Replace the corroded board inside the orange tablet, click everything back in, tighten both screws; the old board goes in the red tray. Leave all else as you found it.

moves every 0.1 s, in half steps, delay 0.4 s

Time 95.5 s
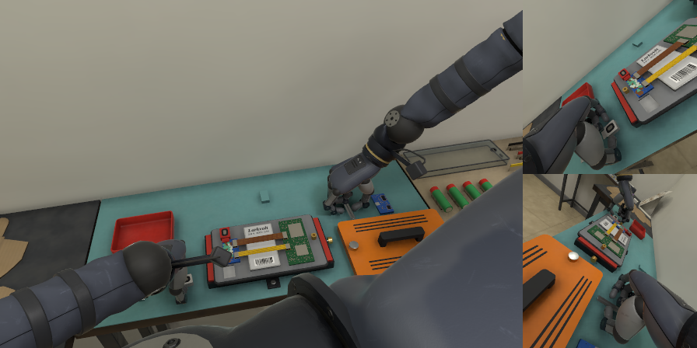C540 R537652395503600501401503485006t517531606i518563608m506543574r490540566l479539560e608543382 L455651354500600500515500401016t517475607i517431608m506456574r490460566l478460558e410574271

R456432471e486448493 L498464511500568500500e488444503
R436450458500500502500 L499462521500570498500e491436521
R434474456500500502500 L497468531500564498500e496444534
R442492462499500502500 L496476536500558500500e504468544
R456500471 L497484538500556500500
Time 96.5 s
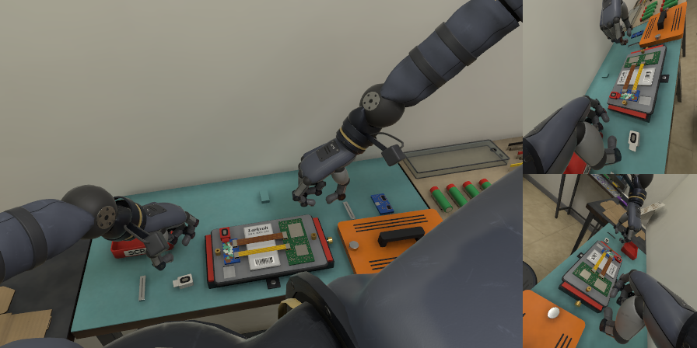C540 R520634384501600500401501485009t517530606i518565608m506544574r490540566l479539560e596527381 L454637362500600500441500419015t517475607i517432608m506456574r490460566l478461560e408557278

L501500520500568498500
L501500512500542500500
L501498504
L500500498500502502500
hold
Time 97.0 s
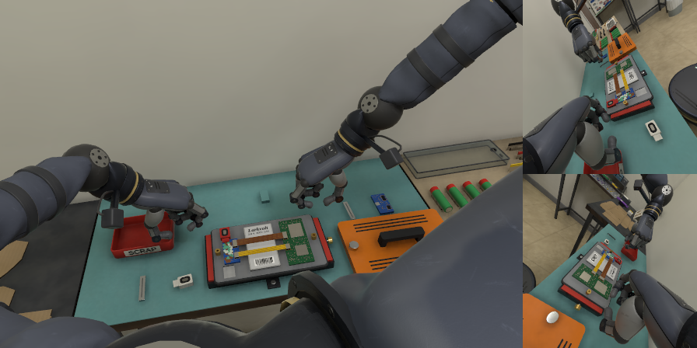C540 R520634383500600500401500485009t517530606i518565608m506544574r490540566l479539560e596528381 L454637372500600500406500466016t517475607i517432608m506456574r490460566l478461560e414565294

hold
R496500501
R484500500501504504500
R467498498502508510500
R450496497502512516500
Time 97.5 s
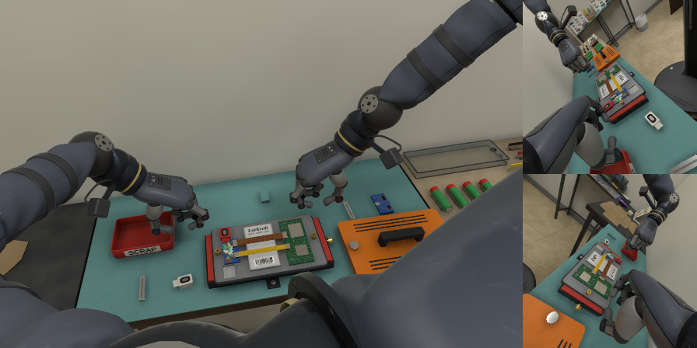C540 R519634383500600500401500485009t517530606i518565608m506544574r490540566l479539560e596528381 L454636373500600500401500485016t517475607i517432608m506456574r490460566l478461560e417566299

R436494497503516520500
R423492498504522524500
R416490500504528526500
R414486502502534526500e479550507
R414484502500540527500e475558506
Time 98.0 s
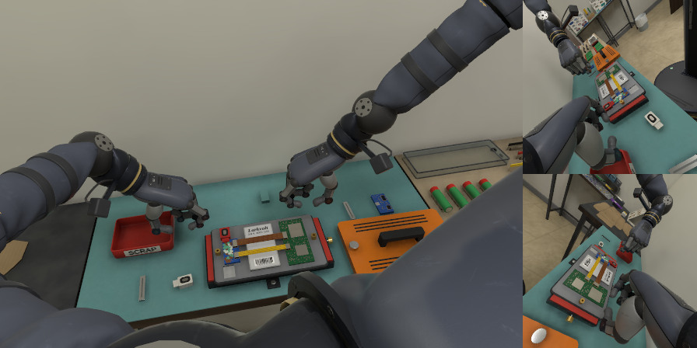C540 R514634383495600501401495489009t517530606i518565608m506544574r490540566l479539560e594530382 L454637373500600500401500485016t517475607i517432608m506456574r490460566l478461560e417566299

R421484504500546527500e474560504
R430484506500550525500e474562502
R444488507494552520500e473570498
R460492505491556514500e474566496
R476500504490558509500e473570492
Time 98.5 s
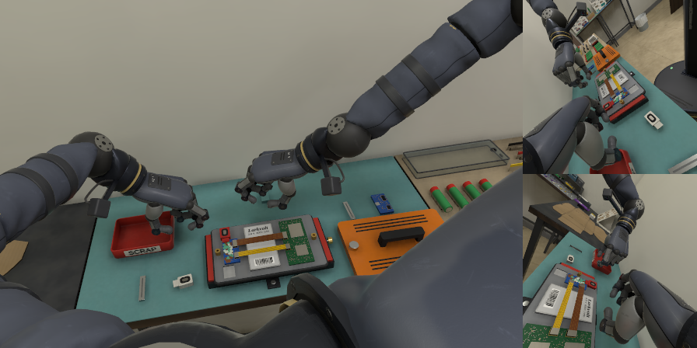C540 R490630383473596508406472517009t517530606i518565608m506544574r490540566l479539560e588541383 L454637373500600500401500485016t517475607i517432608m506456574r490460566l478461560e417566299

R491506498488558503500e472572488
R505512495485556497500e474566486 L500498500
R518518488484552492500e480562484
R526522481483548488500e479558482
R533522474482544484500e481556480
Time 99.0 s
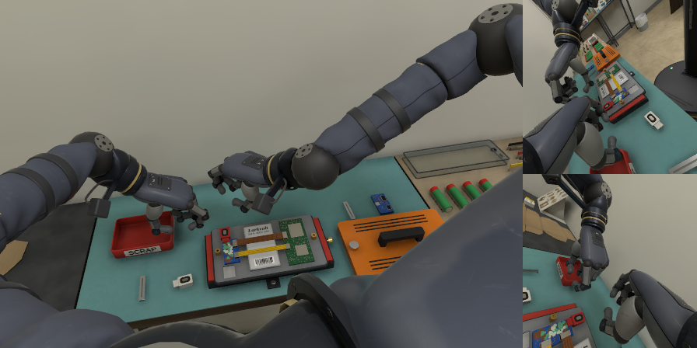C540 R476628385465592518430461560009t517530606i518565608m506544574r490540566l479539560e580558382 L454637373500600500401500485016t517475607i517432608m506456574r490460566l478461560e417566299

R534520471481538482500e483546481
R534518471481532482500e488540482
R533514474484526483500e488534484
R527512475489520486500e490528486
R520508479491514488500e491520488
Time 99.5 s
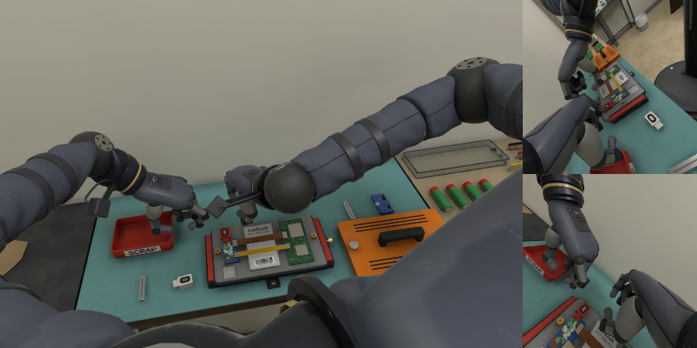C540 R481632382479596517460475588009t517530606i518565608m506544574r490540566l479539560e575574378 L454637373500600500401500485016t517475607i517432608m506456574r490460566l478461560e417566299

R513504487494510491500e494512493
R507502494
hold
hold
hold
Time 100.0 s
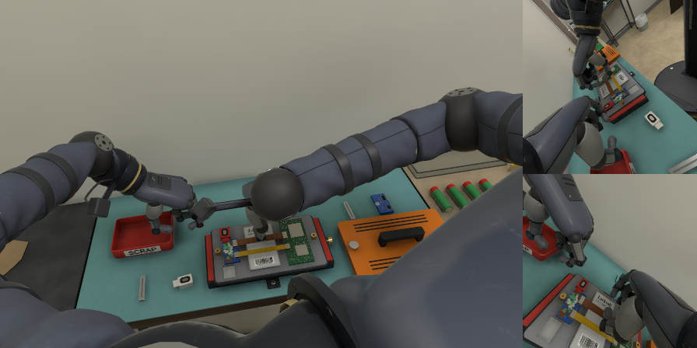C540 R490636374498600506483494598009t517530606i518565608m506544574r490540566l479539560e572583374 L454636373500600500401500485016t517475607i517432608m506456574r490460566l478461560e417566299

R500522500
R500540500
R501532498
hold
R500500500
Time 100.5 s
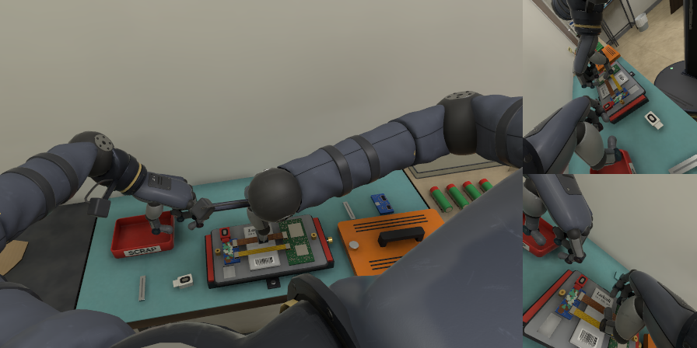C540 R491637373499600505485495599009t517530606i518565608m506544574r490540566l479539560e572584374 L454636373500600500401500485016t517475607i517432608m506456574r490460566l478461560e417566299

hold
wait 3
R500508500498500500500
R500516500
R502516500
R500510500
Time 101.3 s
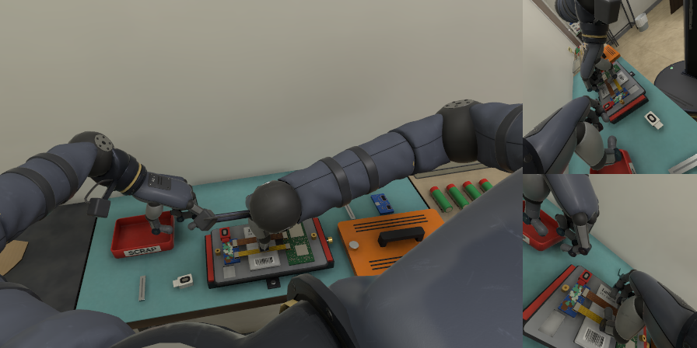C540 R491642373499600504485495599009t517530606i518565608m506544574r490540566l479539560e572586372 L454637373500600500401500485016t517475607i517432608m506456574r490460566l478461560e417566299

R500506500
hold
hold
Rt500504501i500496500
Ri500495500
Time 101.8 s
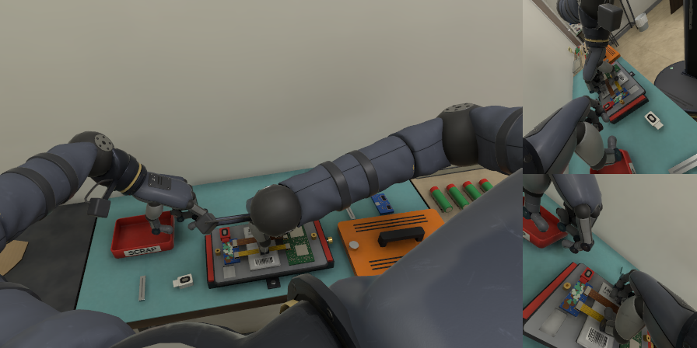C540 R491645373499600504485496599009t517530606i518565608m506544574r490540566l479539560e572588372 L454636373500600500401500485016t517475607i517432608m506456574r490460566l478461560e417566299

Ri501495500
Rt501502500i501495500
Ri501495500
Rt500497500i500495500
Rt500500499i500498499
Rt500503498i500497498m500500498r500501498l500500499
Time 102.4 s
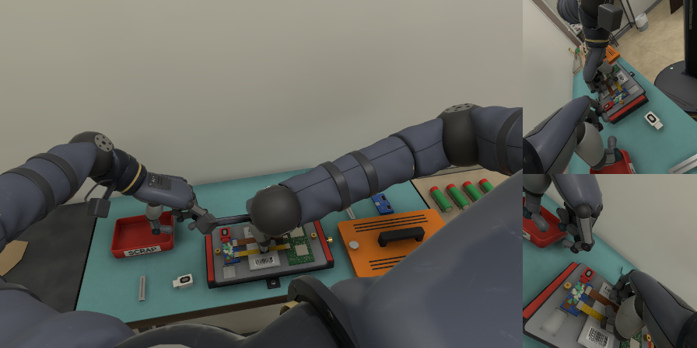C540 R491645373499600503485496599003t517533607i518560608m506544574r490540566l479539560e572588372 L454636373500600500401500485016t517475607i517432608m506456574r490460566l478461560e417566299

Rm500500497l500500497
Rt501504499i501497498m500500497r500500497
Ri501496498m500500497r500500497
Rl501501499
R500500500t500503499l501501499
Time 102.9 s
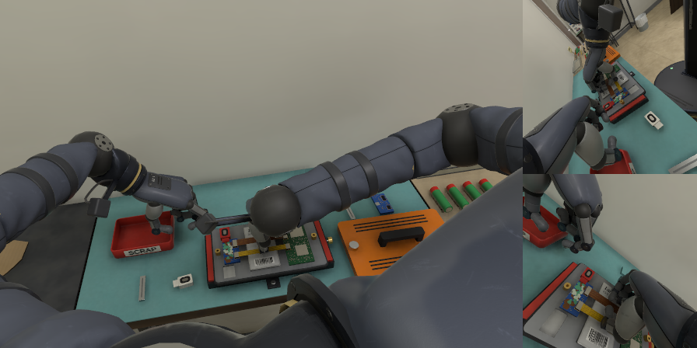C540 R491645373499600504485496599002t517533606i518557608m507544573r490540565l478539559e572588372 L454636373500600500401500485016t517475607i517432608m506456574r490460566l478461560e417566299

R500494500
R500486500
R500480500
R502482500t501504499i501495498
R502486500
R500488500
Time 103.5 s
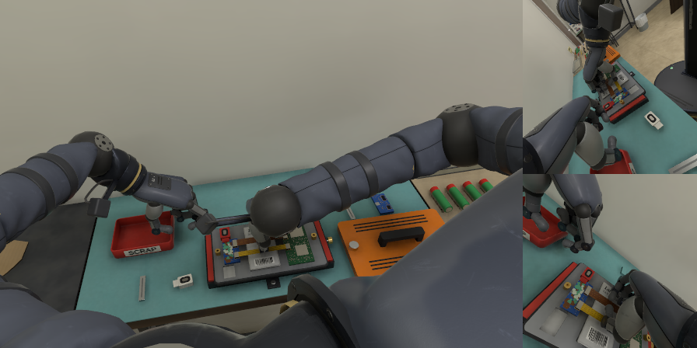C540 R491645373499600503485496599001t518534606i519557608m507544569r490541562l479540556e572588372 L454637373500600500401500485016t517475607i517432608m506456574r490460566l478461560e417566299

R500488500
R503488503500496500500e504486507 L504500501
R513490520500474498500e538474522 L528504506
R527494537498448499500e577464531 L554510512e511500522
R542498556496430499500e607456534 L576514517e520502532
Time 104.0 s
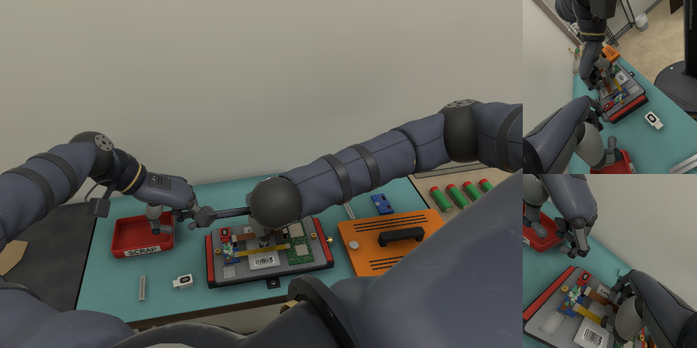C540 R491641373499600504485496599001t518534607i519556608m507544569r490541562l479540556e572586372 L454636373500600500401500485016t517475607i517432608m506456574r490460566l478461560e417566299

R549500567496424499500e615452526 L583514521
R552502570496422499500e609448517 L567522515
R549502568498424499500e589442512 L541526509
R543502560498432499500e563446508 L515520503
R535502551498442500500e535440508
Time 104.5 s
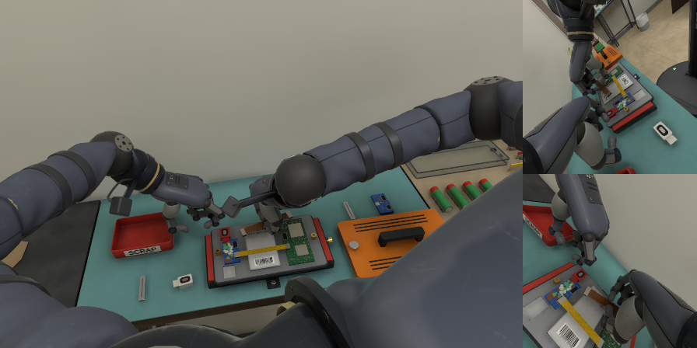C540 R495639378500600502460498592001t518533607i519556608m507544569r490541562l479540556e586579378 L461638375500600500401500484016t517475607i517432608m506456574r490460566l478461560e420566303

R532506548498448500500e516448506
R530510546500452500500e507472503
R528518541500454498500
R525522537500456498500 L502500500
R519530528500454498500
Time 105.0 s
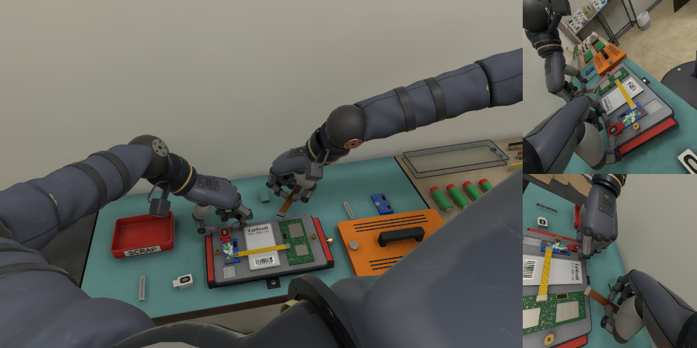C540 R508640396502600499410502543001t518534607i519556608m507544569r490541562l479540556e605564382 L474643378500600500401500485016t517475607i517432608m506456574r490460566l478461560e424569308

R515544519500450498500
R506542509500460500500
R502530501
R500516500
R502508500
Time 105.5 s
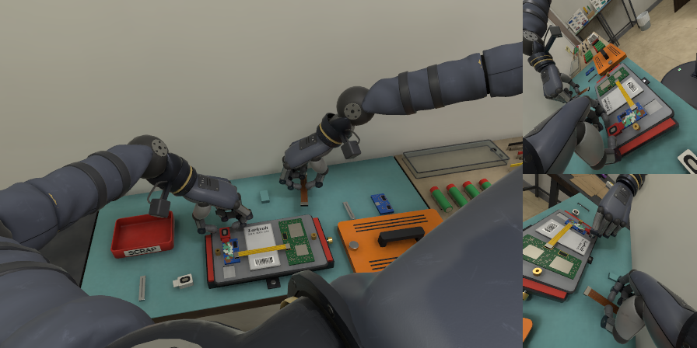C540 R515645407503600500400503503001t518534607i519556608m507544569r490541562l479540556e605566381 L474643378500600500401500485016t517475607i517432608m506456574r490460566l478461560e424569308

R502508500
hold
hold
hold
hold
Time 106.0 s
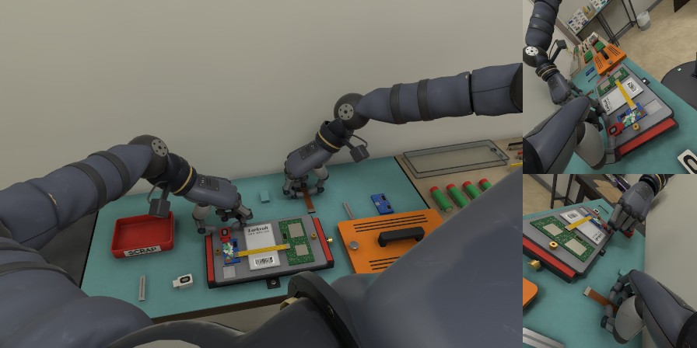C540 R516651408503600500401503485001t518534607i519556608m507544569r490541562l479540556e602573380 L474643378500600500401500485016t517475607i517432608m506456574r490460566l478461560e424569308

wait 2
Rt500504498 L500510502
Rt500502499i500499499m500500501r500500501l500500501 L499516502
Rt500498501i499505500m500500503r500500502l500499502 L500516502
Rt500496500i499508500m500500505r500500504l500499503 L500510502
Rt500495501i498508500r500499503 L500506502
Rt500495501r500500502l500500502
Rt500496501r500500501
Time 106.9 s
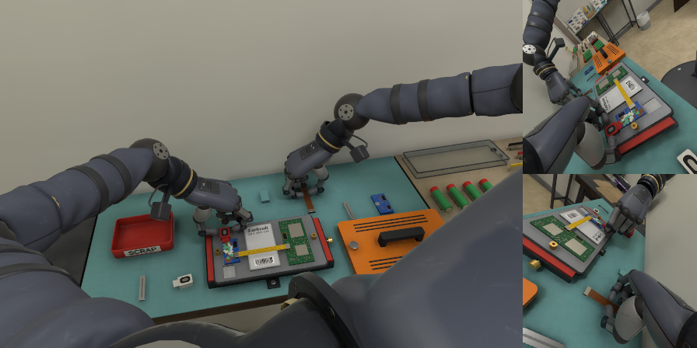C540 R516651408503600500401503485001t518534606i519557608m507544570r490541562l479540556e602573380 L474645378500600500401500485016t517475607i517432608m506456574r490460566l478461560e424570308

R502502500t500496501 L500500500
Rt500497501
Rt500498501
Rt500501500
Rt500502500i500499501
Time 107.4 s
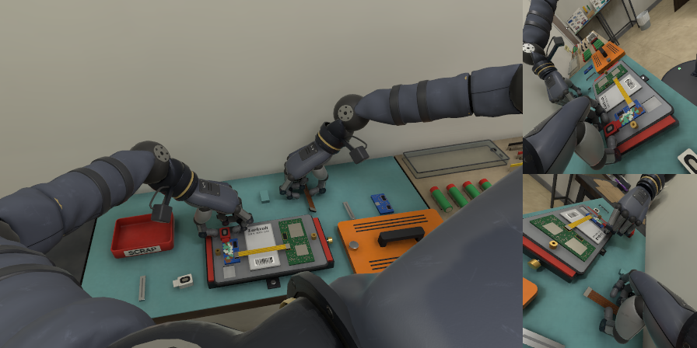C540 R516652408503600500401503485009t517530605i518565608m507544574r490540566l478539559e602573380 L474646378500600500401500485016t517475607i517432608m506456574r490460566l478461560e425571309

R500498500t500504500i500498501 Lt501496500i501504500
R500486500t500503499i500497499m500500499l501500499 Lt501495500i501505500
R502474500t500508497i501492496m500500497r500500497l501500497 L500502500i500505500
R500478500t501510496i502490495 Lt500497500i500505500
Rt500499501i500502501m500500501r500500501l500500501 Lt499503500i500505500
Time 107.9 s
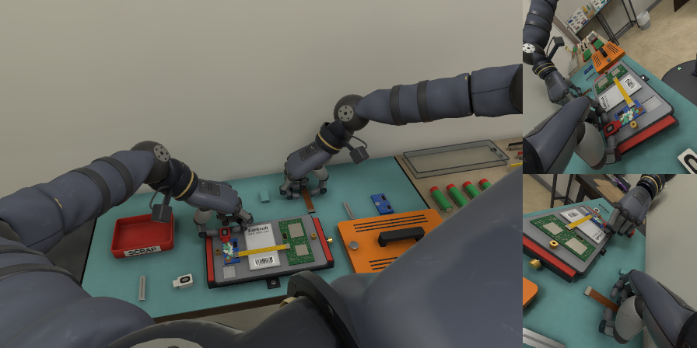C540 R516652408503600500401503485011t518528606i517565608m507544574r490540566l478539560e602573380 L474646378500600500401500485015t517475607i517432608m506456574r490460566l478461560e424571309

Ri499506503r500500502l500500502 Lt500502499i500501499
Rr500500502 Lt501496497i501505497m500500499r500500499l501499499
Rl500500501 Lt501489495i502509494m500500497r500500497l501500497
Lt501486494i502513493l501500497
Lm500500497r500500497l501500497
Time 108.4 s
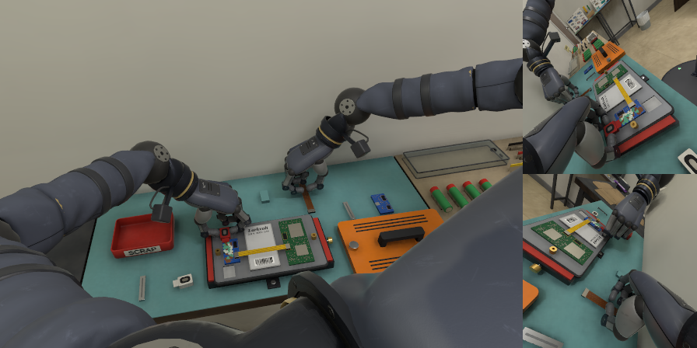C540 R516648408503600500401503485001t518535605i519559606m507543573r490540565l479539558e603571380 L474646378500600500401500485009t517472607i518439608m506456574r490460566l478461560e425571309

Lt501486494i503515492m500500497r500500497l501500497
Lm500500497r500500497
L500498500m500500497r500500497l500500498
L500492500
L500484500m500500497r500499497l500499498
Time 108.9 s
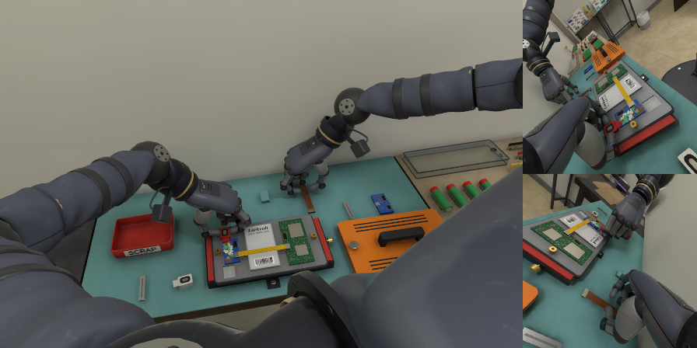C540 R516648408503600500401503485007t518531606i518563608m507544574r490540566l479539560e603571380 L474646378500600500401500485007t518469606i518439608m506456570r490460562l479461556e425571309

L500482500
L500484500m500500497l500499498
L500486500
R500496498500502500500 L500488500m500499498r499499499l500499499
R493478489500520500500 L500490500
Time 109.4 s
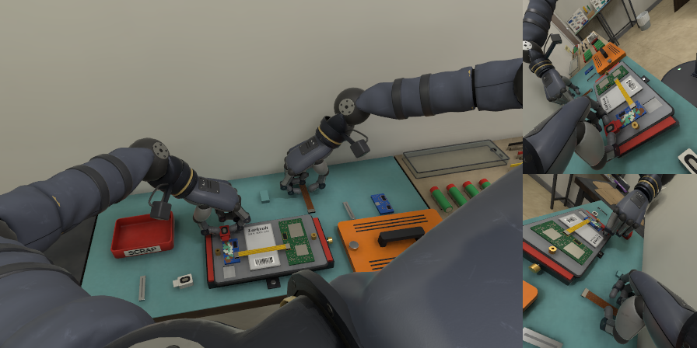C540 R516648408503600500401503485007t518531606i518563608m507544574r490540566l479539560e603571380 L474644378500600500401500485007t518469607i518439608m506456566r490459558l479460553e424570308

R489460480500542502500e521440511 L500490498
R485458473500550502500e511422514 L499490502r500499499l500499500
R483472461500546502500e500438510 L491492514
R477484454499540502500e497480503 L486494528
R474492453499538502500e501516498 L483498533
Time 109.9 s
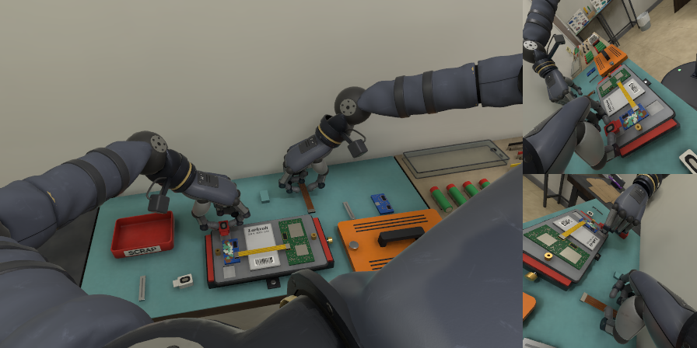C540 R515645407503600500400503495007t518531606i518563608m507544574r490540566l479539560e604570381 L474641378500600500401500485007t518469607i518439608m506455563r490458557l478459551e423568308

R469494448500546502500e498554492 L480508544
R464498435500558502500e485576489 L472524556
R456496428503566503500 L474536554
R453500423503570503500 L483552533
R450500417503572503500 L493548512
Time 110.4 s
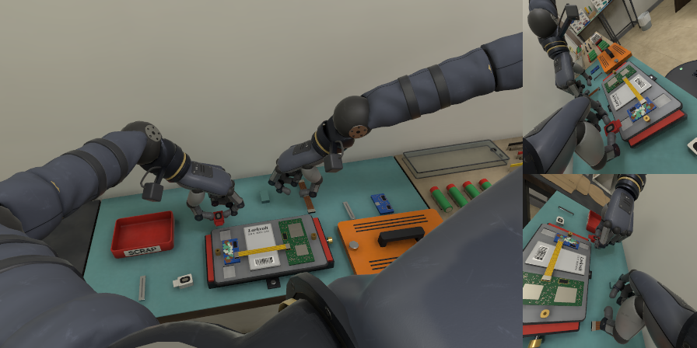C540 R509640396502600500406502534007t518531606i518563608m507544574r490540566l479539560e606559382 L470640384500600500401500485007t518469607i518439608m506455563r490458556l478458551e425568311

R451500417502572501500e385558476 L497528503
R460506427504572499500e383554466 L498512500
R471518447504572499500e390540462 L500506500
R484520469504556499500e421526469 L502504500
R495512489502528500500
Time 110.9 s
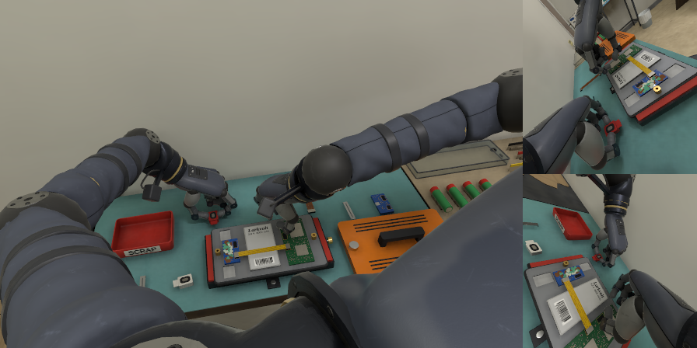C540 R498639376498600501443498582007t518531606i518563608m507544574r490540566l479539560e593578379 L466650393501600500401501485007t518469607i518439608m506455563r490458556l478458551e436575320

hold
hold
hold
hold
hold
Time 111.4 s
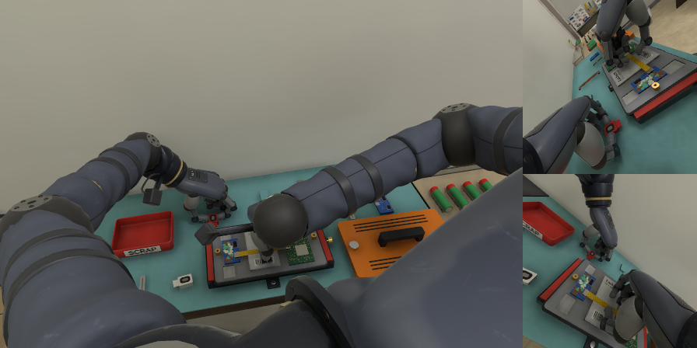C540 R492642366499600504485496599007t518531606i518563608m507544574r490540566l479539560e571587371 L466651393500600500401500485007t518469607i518439608m506455563r490458556l478458551e437577320

hold
hold
hold
hold
hold
hold
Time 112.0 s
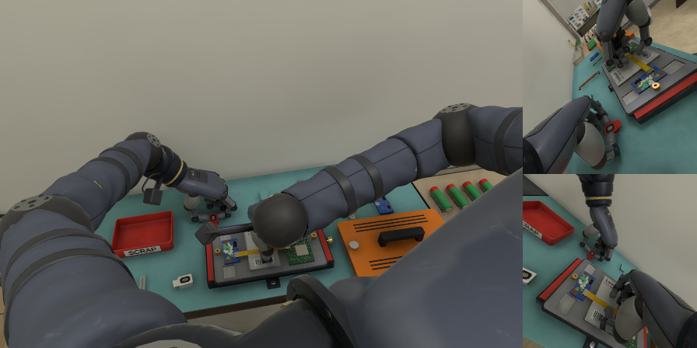C540 R492642366499600504485496599007t518531606i518563608m507544574r490540566l479539560e571587371 L466651393500600500401500485007t518469607i518439608m506455563r490458556l478458551e437576320

R500508498 Lt500493497i501508496
R500516498500500498500 Lt500500499i500501500
R500516500 Lt500502500i500499500
R500510502 Lt500503500i500497500
R500506500 Lt500504500i500496499
Lt499505500i499494499m500501503r500501502l500501501
Lt499503500m500501507r500503503l501502505
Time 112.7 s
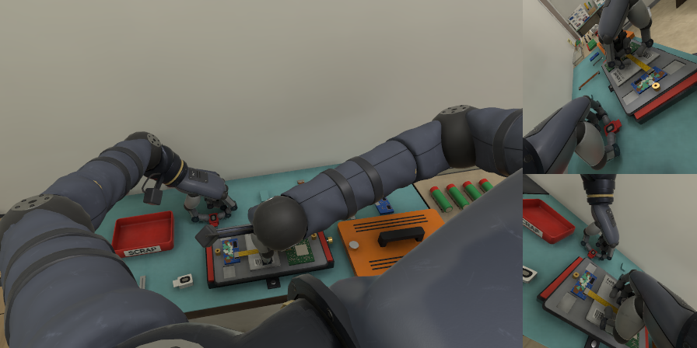C540 R492644366500600504485496599007t518531606i518563608m507544574r490540566l479539560e571588371 L466651393500600500401500485007t518469607i518438608m506455563r490458556l478458551e437576320

Rt500499501 L500498500m500502507r500501506l500501503
Lm500500506r500501504l501502503
Lt500499500m500500505r500500503l501502503
Rt500503501i500496501 Lr500500502
Rt500504500i500495500 Lr500500502l500500502
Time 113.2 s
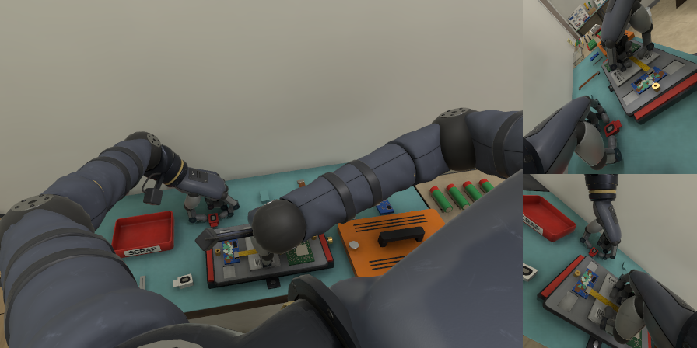C540 R492645366500600504485496599007t518532606i518563608m507544574r490540566l479539560e571589371 L466651393500600500401500485016t517475607i517432608m506456566r490459558l478459553e437576320

R500504500t500504500 Lr500500502
Rt500503500i501495500 Lr500500502l500500501
Ri500495500 Lr500500502l500500502
Rt500497500
Rt500498500i500499500 L500502500
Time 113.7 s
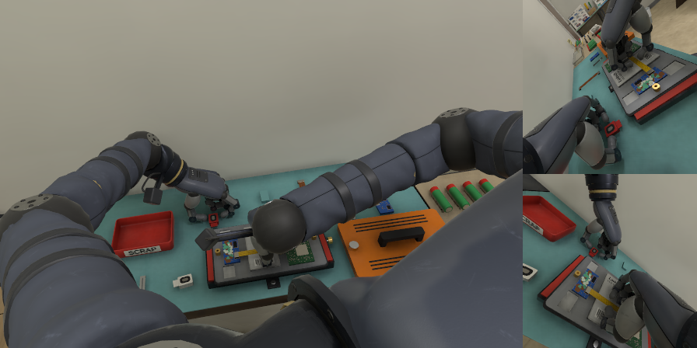C540 R492645366500600504485496599005t517533606i518561608m507544574r490540566l479539560e571589371 L466651393500600500401500485016t517475607i517431608m506457574r490460563l479462557e437576320

Rt501502498i501497498m500500499r500500499l500500499
Rm500500497r500500497l500500498
Rl501500497
R500502500t500503500i500497499m500500497r500500497
Rt500502500r500501498l500501498
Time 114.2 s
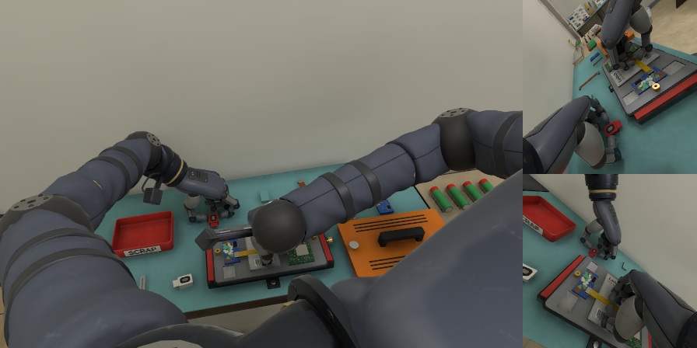C540 R492645366500600504485496599000t517534606i519555608m507544574r490540566l479539560e571589371 L466651393500600500401500485015t517474607i517431608m506457574r490460566l478461560e437576320

R500500500
R502494500
R502486500
R500480500t500503499i501495498m500500499
R500480500
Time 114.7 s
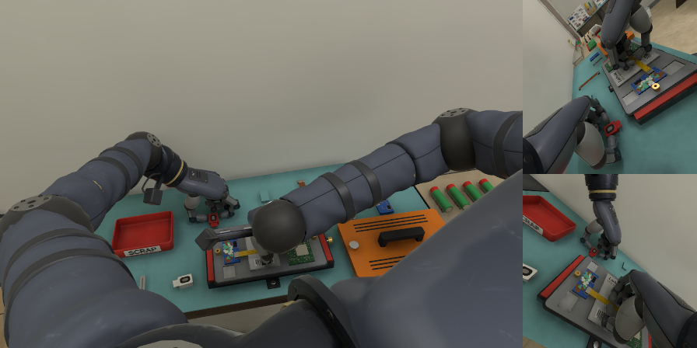C540 R492645366500600504485496599000t518535605i519555607m507544570r490541562l479540556e571589371 L466651393500600500401500485015t517474607i517431608m506457574r490460566l478461560e437576320

R500488500
R500494500
L500500500
hold
hold
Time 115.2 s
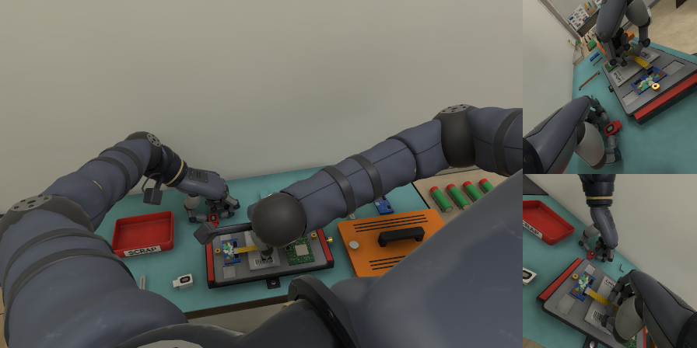C540 R492642366500600504485496599000t518535606i519554608m507544569r490541562l478540556e571588371 L466651393500600500401500485015t517474607i517431608m506457574r490460566l478461560e437576320

R501494498 L500484500t500502500i500499500
R505490503 L501466496
R524490521e526486514 L508450480e462466478
R547492542498502500500e555482522 L517444457501500498500e446460462
R568494560e582480526 L527458432501500496500e440470444
R580498567496500501500e596480522 L535480412e441484434
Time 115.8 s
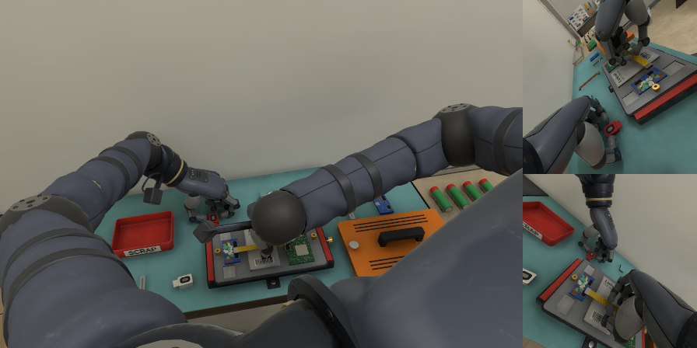C540 R492641366500600504485496599000t518535606i519554608m507544569r490541562l478540556e571587371 L466650393500600500401500485016t517475607i517431608m506457574r490460566l478461560e437576320

R585500570e601478517 L538494402499500496500e449490434
R583500573498500499500e599474511 L537500407e459492438
R583500573498500499500e594474504 L530514427499500496500e473502455
R583500573496500499500e592474499 L519524450499500496500e487510470
R583500573e589474493 L510520475e494510485
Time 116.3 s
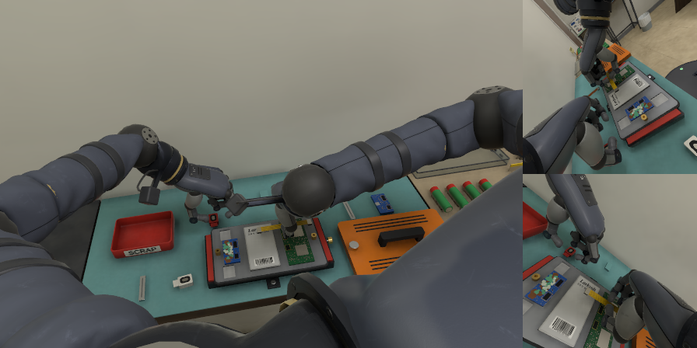C540 R506639378500600502485498599000t518535606i519554608m507544569r490541562l478540556e586583377 L471639380501600501401502485018t517476607i517430608m506457574r490460566l478461560e423568308

R584502575498500500500e582474489 Le501506496
R581514571498500500500e572478485
R575526566498500500500e559488482
R554544547498500499500
R533556527498500499500
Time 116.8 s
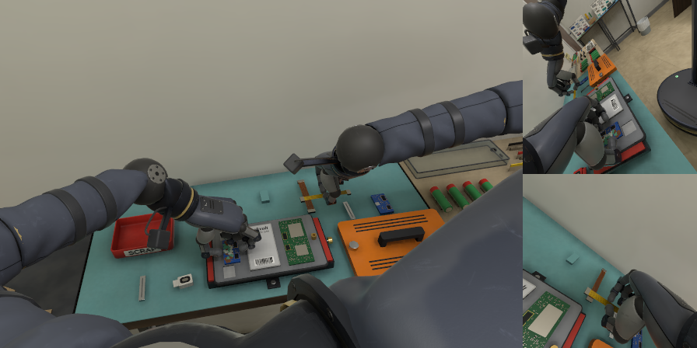C540 R528639397500600499485501599000t518535606i519554608m507544569r490541562l478540556e611576377 L478643363504600501401504484018t517476607i517430608m506457574r490460566l478461560e417568297

R513546511
R503526503
R498512500
R500508498
hold
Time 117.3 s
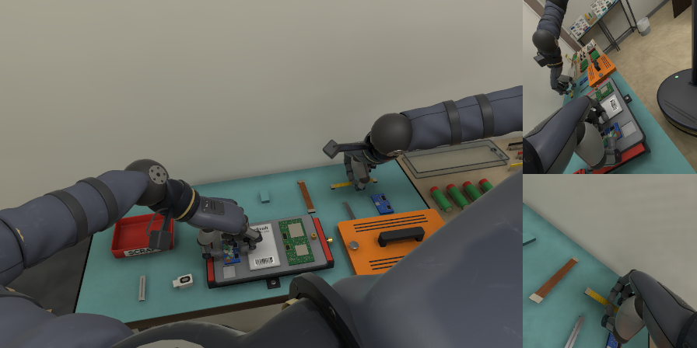C540 R544648412501600497485503599000t518535606i519554608m507544569r490541562l478540556e624575374 L478643363504600501401504484018t517476607i517430608m506457574r490460566l478461560e417569297

hold
hold
hold
Rt500502499i500498499 L500508500
R501506498t499500500i500499500 L498516500500502498500
Rt500498500i500502500 L498522500
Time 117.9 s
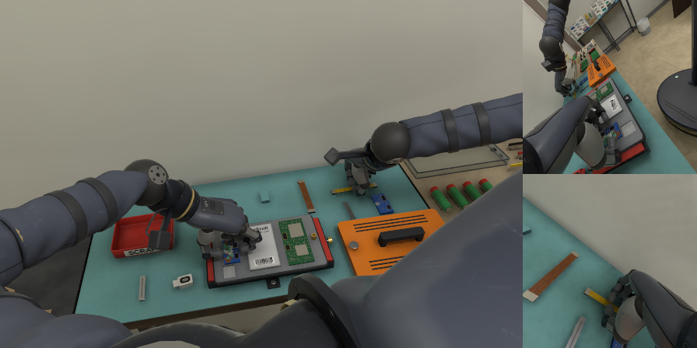C540 R544652412501600497485503599000t517535606i519554607m507544569r490541562l478540556e624577373 L478643363504600501401504484018t517476607i517430608m506457574r490460566l478461560e417569297

Rt500497500i500503500 L500520502500500500500
Rt500495502i499505500 L502512501
R500502500t500496501 L500508500
Rt500499500
Rt500501499i500502501
hold
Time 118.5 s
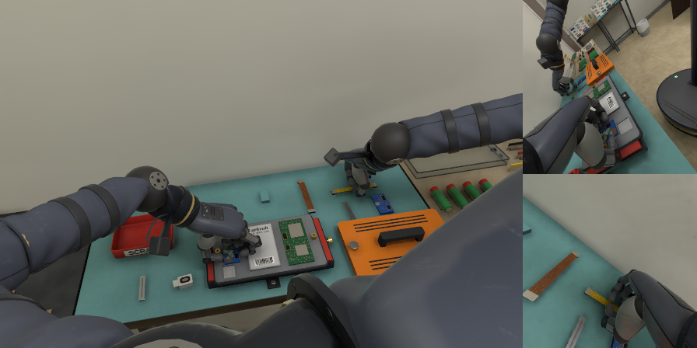C540 R544652412501600497485503599001t517534605i519556607m507544569r490541562l478540556e624577373 L478646363505600501401505485017t517476606i517430607m506457574r490460566l478461560e418571297

Rt500501500
Li499499502
hold
Li499498502
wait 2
R500502502
hold
Li499497501
